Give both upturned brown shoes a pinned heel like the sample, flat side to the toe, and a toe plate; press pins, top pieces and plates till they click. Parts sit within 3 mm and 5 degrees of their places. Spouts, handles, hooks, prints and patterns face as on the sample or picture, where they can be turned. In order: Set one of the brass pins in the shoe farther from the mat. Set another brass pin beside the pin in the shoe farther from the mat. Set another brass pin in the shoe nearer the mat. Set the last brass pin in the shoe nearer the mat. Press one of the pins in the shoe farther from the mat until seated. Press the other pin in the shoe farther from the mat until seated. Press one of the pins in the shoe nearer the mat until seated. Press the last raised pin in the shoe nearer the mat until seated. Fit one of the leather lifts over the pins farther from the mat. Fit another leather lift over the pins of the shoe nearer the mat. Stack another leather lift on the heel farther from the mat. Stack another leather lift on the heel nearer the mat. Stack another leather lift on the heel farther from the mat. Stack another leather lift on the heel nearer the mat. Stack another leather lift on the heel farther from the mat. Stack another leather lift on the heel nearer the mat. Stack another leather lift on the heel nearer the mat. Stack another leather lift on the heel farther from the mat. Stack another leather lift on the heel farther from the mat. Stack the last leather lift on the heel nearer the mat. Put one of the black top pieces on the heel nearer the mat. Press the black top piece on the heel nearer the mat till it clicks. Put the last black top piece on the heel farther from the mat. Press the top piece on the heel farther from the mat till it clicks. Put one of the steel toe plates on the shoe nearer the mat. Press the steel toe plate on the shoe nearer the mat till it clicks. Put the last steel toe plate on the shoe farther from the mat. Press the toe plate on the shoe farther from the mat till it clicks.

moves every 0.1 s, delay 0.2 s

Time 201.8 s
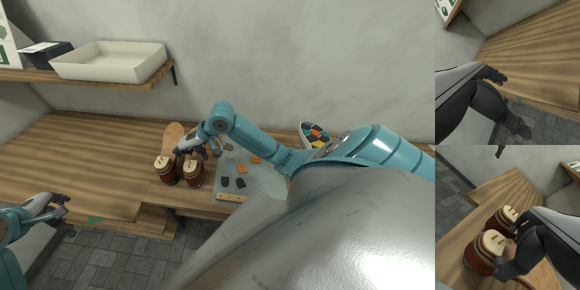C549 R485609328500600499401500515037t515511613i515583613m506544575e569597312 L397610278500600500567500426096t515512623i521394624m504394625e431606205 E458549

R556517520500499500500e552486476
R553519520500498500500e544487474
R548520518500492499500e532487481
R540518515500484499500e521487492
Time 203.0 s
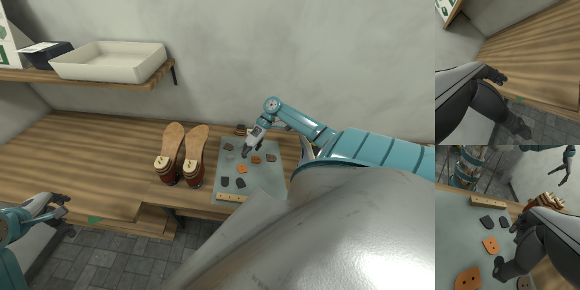C549 R547634350503600496430499429037t515511613i515583613m506544575e595579313 L397610278500600500567500426096t515512623i521394624m504394625e430606205 E458549

R545523517500464498500e485487523
R539521514500469498500e486490518
R531519511501478498500e489495512
R524520509501487498500
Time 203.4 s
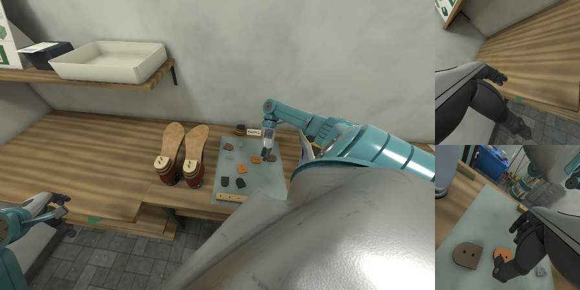C549 R567644357506600497475499403037t515511613i515583613m506544575e589573323 L397610278500600500567500426096t515512623i521394624m504394625e430606205 E458549

R515515506501493498500
R506507503
hold
R499500500500500500500
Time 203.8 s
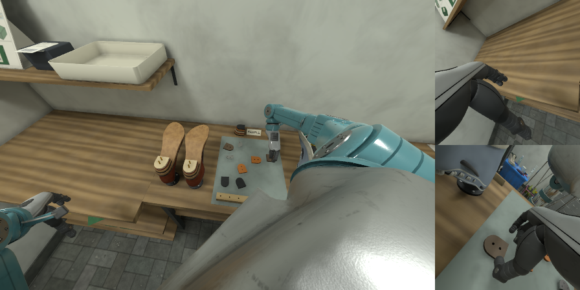C549 R574649360508600499487500401037t515511613i515583613m506544575e586574324 L397610278500600500567500426096t515512623i521394624m504394625e431606205 E458549

hold
hold
R500504500
R500507500
R500509500
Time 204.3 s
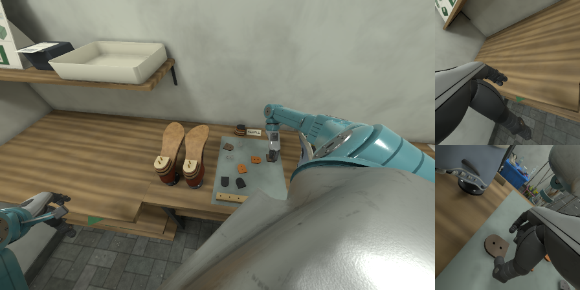C549 R574650360508600499487500401037t515511613i515583613m506544575e585574325 L397610278500600500567500426096t515512623i521394624m504394625e430606205 E458549

R500511500
R500511500
R500510500
R500507500
